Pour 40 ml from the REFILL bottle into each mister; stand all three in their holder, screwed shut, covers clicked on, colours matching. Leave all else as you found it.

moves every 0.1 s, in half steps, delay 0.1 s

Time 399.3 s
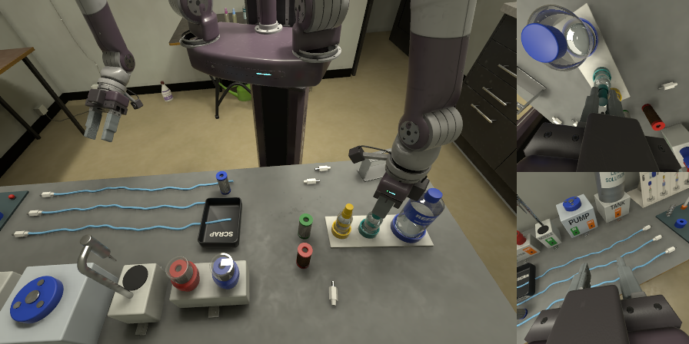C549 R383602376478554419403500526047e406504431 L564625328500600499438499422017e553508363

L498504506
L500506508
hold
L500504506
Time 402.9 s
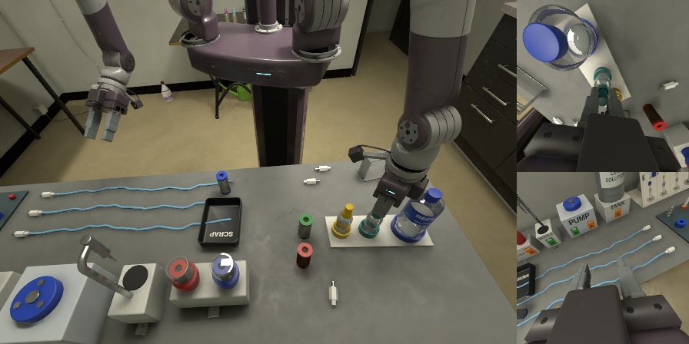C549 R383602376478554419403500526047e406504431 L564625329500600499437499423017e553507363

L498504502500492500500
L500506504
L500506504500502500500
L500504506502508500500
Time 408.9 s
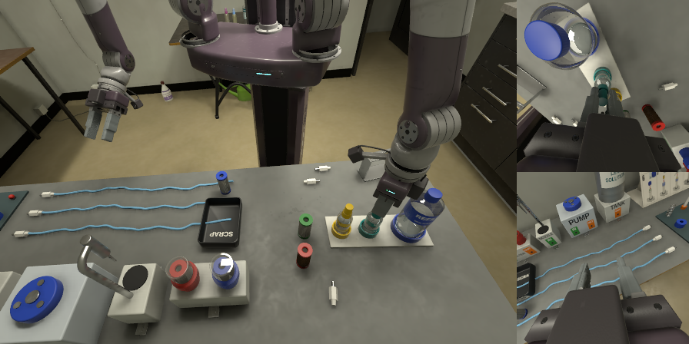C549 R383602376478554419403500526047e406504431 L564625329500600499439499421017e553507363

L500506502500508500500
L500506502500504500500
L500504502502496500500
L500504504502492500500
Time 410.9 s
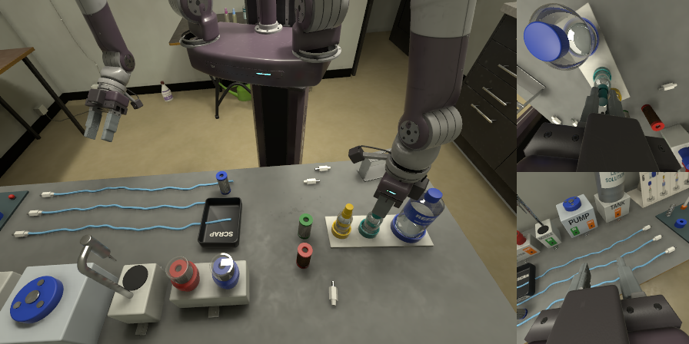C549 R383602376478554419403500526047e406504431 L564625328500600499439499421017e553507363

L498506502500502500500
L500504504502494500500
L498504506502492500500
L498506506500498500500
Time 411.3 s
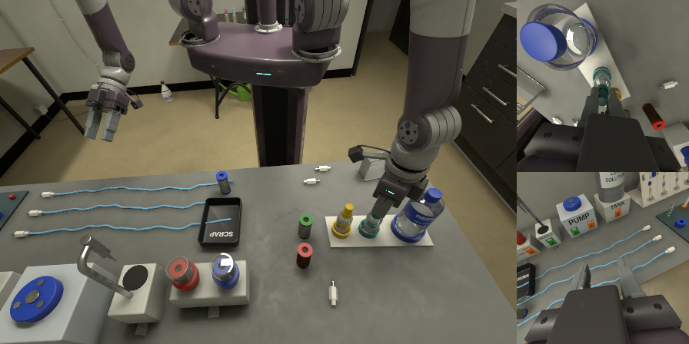C549 R383602376478554419403500526047e406504431 L563625328500600500439500421017e553507363

L500506506500506500500
L502504508500508500500
L502504506502504500500
L500506506502496500500
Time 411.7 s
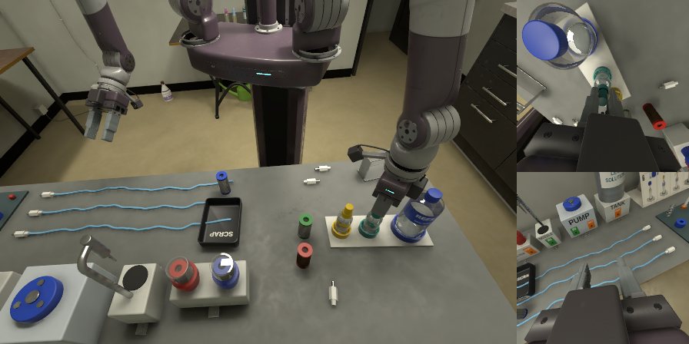C549 R383602376478554419403500526047e406504431 L563625329500600499437499422017e553507364

L502506504502492500500
hold
L502504504502504500500
L502504504500508500500
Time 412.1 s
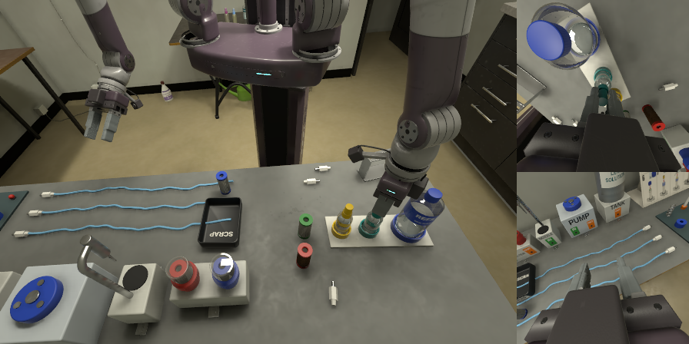C549 R383602376478554419403500526047e406504431 L564625329500600499439500421017e553507363

hold
hold
hold
L500498502500500500513
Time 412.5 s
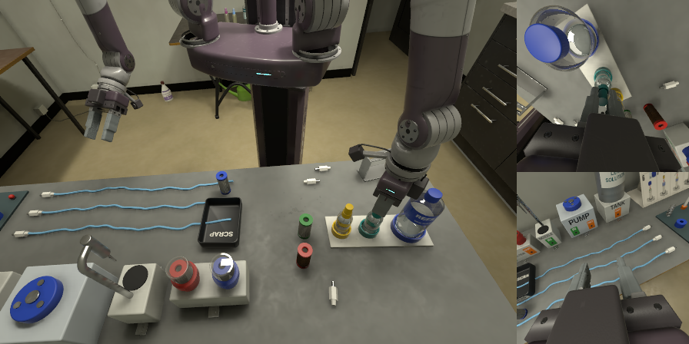C549 R383602376478554419403500526047e406504431 L564625329500600499437499423017e553507364

hold
hold
hold
L500500502
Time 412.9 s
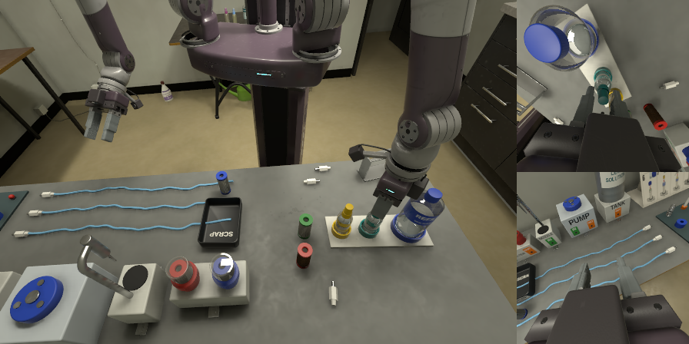C549 R384602376478554419403500526047e406504431 L564625329500600499437499423030e553507364

L500502504500498500500
L500492504502496500500
L500474502
L500468500502500500470
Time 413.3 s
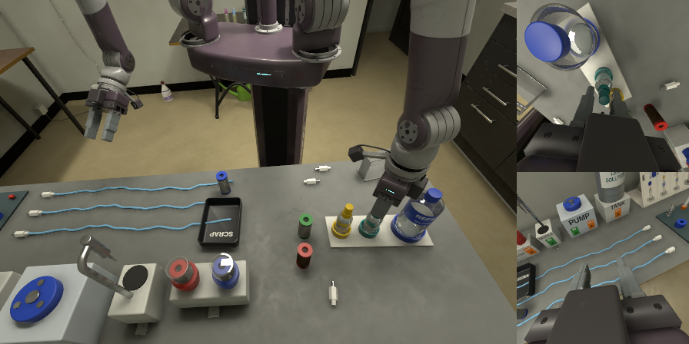C549 R384602376478554419403500526047e406504431 L564625329500600500438500422030e553507364

L498480502
L498492504
L500496502
hold
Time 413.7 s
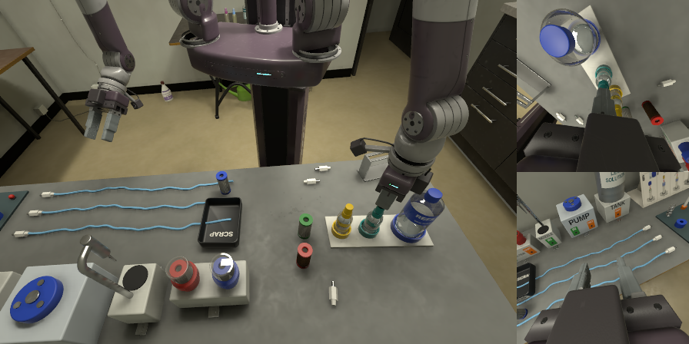C549 R384602376478554419403500526047e406504431 L564620329500600501438501422000e553504365

hold
hold
hold
L500504502
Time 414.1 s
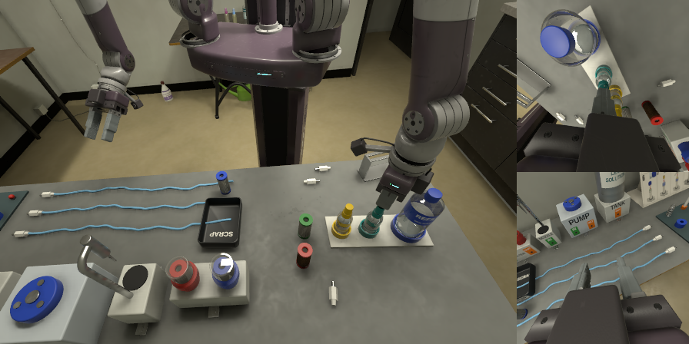C549 R384602376478554419403500526047e406504431 L564620329500600501438501422000e553504365

L500512502
L500516502
L500516502
L500522504
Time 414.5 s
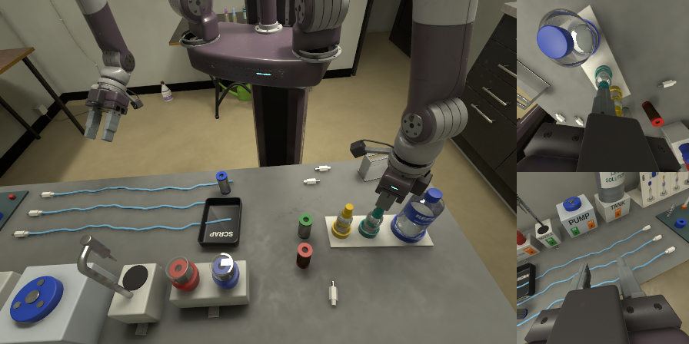C549 R383602376478554419403500526047e406504431 L564621329500600500438500422000e553505364

L500522502
L500526504
L500528504
L500530504
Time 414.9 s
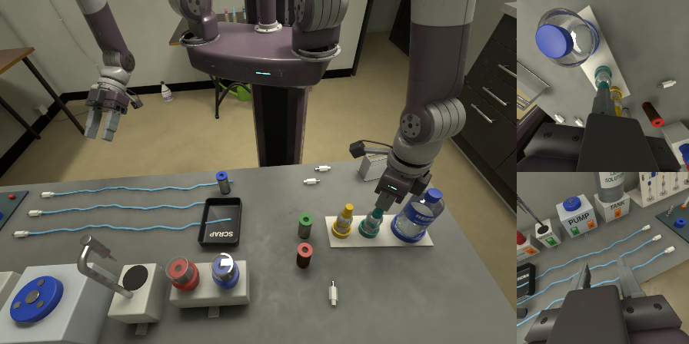C549 R383602377479554419403500526047e406504431 L564622329501600500438500422000e553506364

hold
hold
hold
L500532504
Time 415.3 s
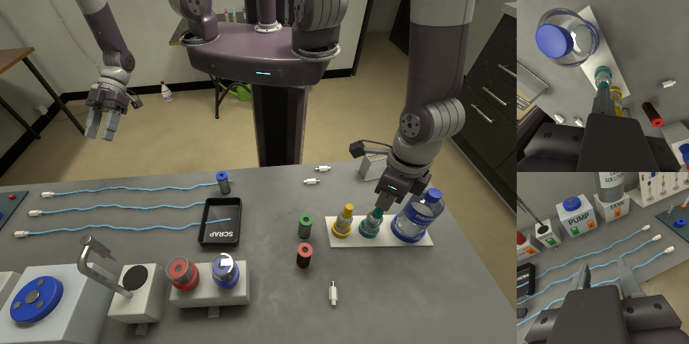C549 R383602377479554419403500526047e406504431 L564622329501600499438500422000e553506364

hold
hold
hold
L502498500
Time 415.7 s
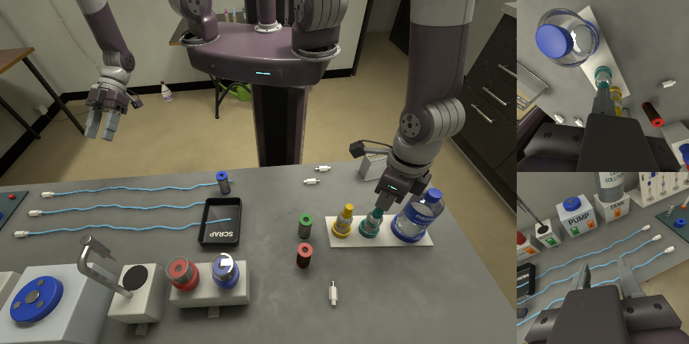C549 R383602377479554419403500526047e406504431 L564622329501600499438500422000e553506364

L500494502
L502494500
hold
hold
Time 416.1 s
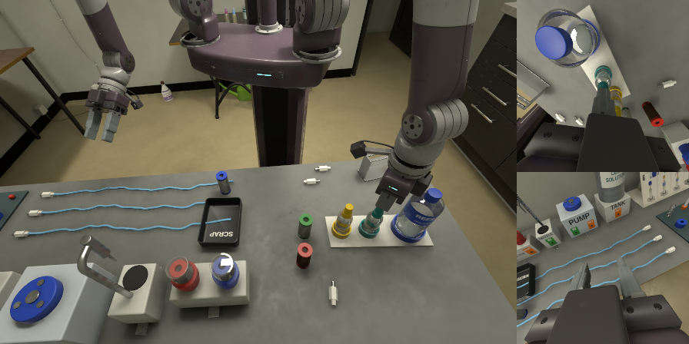C549 R384602375478554419403500526047e406504431 L564621329500600501438501422000e553505365

hold
hold
hold
L500490502
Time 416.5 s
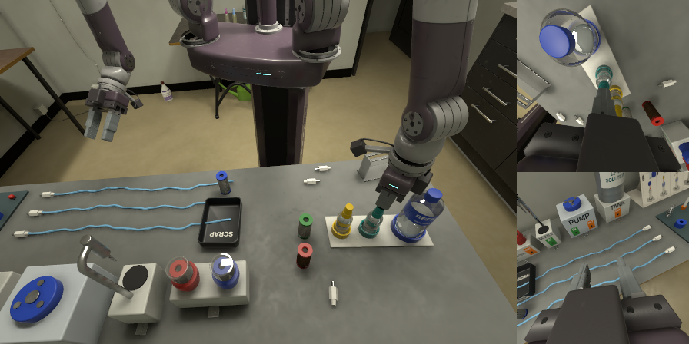C549 R383602376478554419403500526047e406504431 L564621329500600501438501422000e553505365

L498478504
L489462513
L479452523500500500540
L464450540500500502540
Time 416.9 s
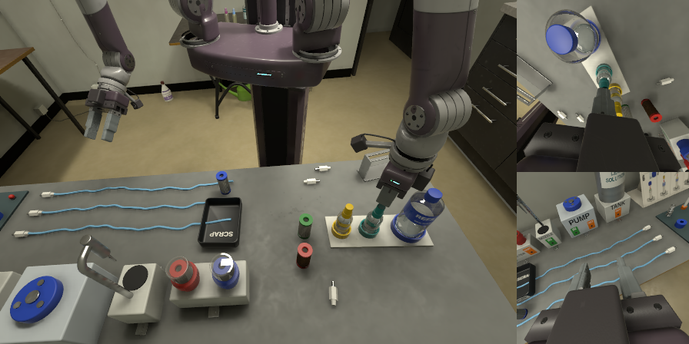C549 R384602376478554419403500526047e406504431 L563617330500600500438500422000e552501367

L451452555500500502540
L445460561502500500520
L449466557502500500500
L460474542
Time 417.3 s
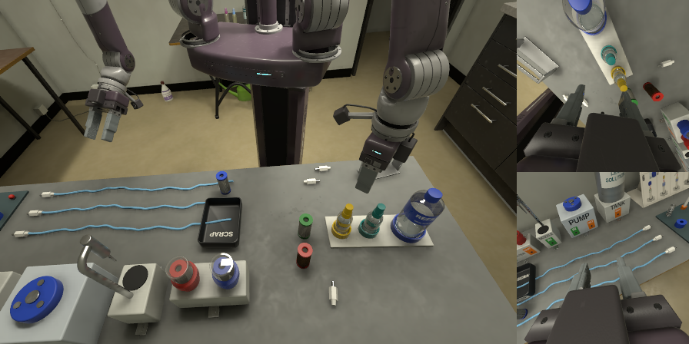C549 R384602376478554419403500526047e406504431 L554607339500600500438500422061e546491376

L476484529
L489492517
hold
hold
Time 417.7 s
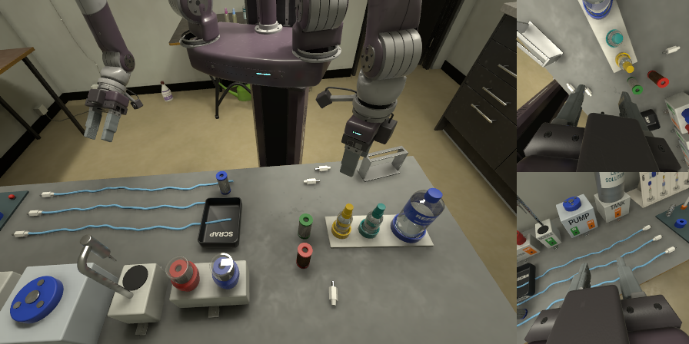C549 R383602376478554419403500526047e406504431 L548603346500600500438500422061e542486382

hold
hold
hold
hold
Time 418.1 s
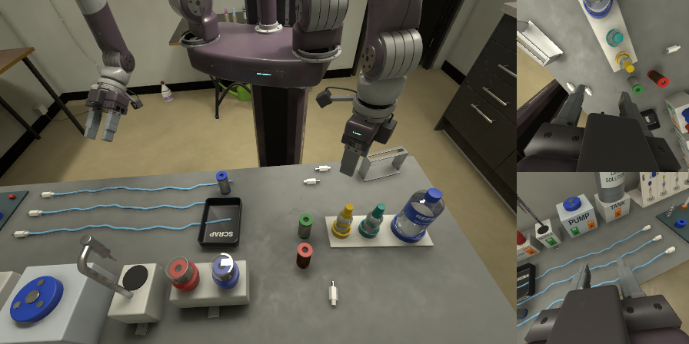C549 R383602376478554419403500526047e406504431 L548603346500600501438501422061e542487382

hold
hold
hold
hold
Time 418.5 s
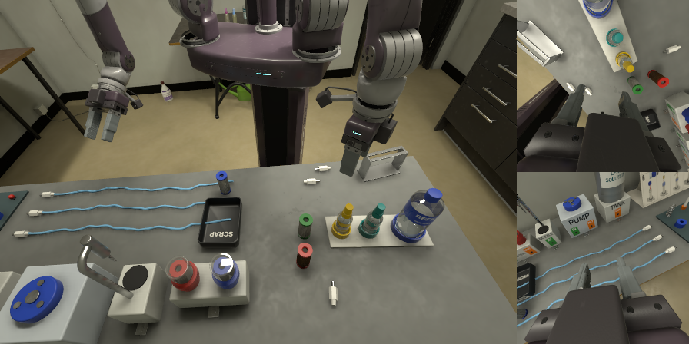C549 R383602376478554419403500526047e406504431 L548603346500600501438501422061e542487382

hold
hold
hold
hold
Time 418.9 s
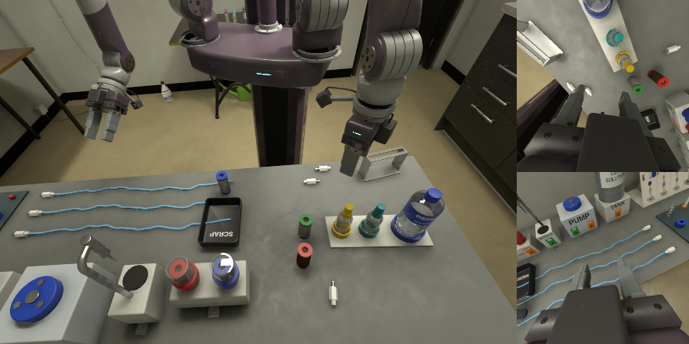C549 R383602376478554419403500526047e406504431 L548603346500600501438501422061e542487382

hold
hold
hold
hold
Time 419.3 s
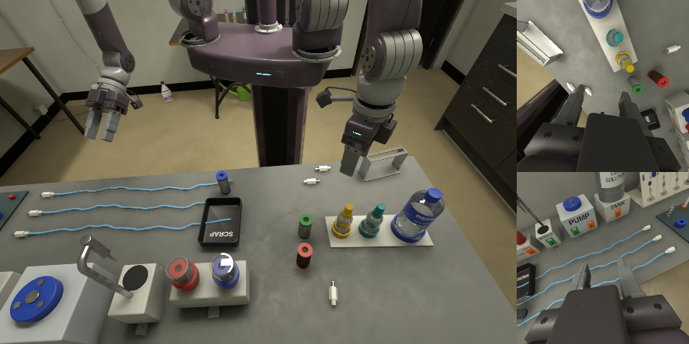C549 R383602376478554419403500526047e406504431 L548603346500600501438501422061e542487382

done
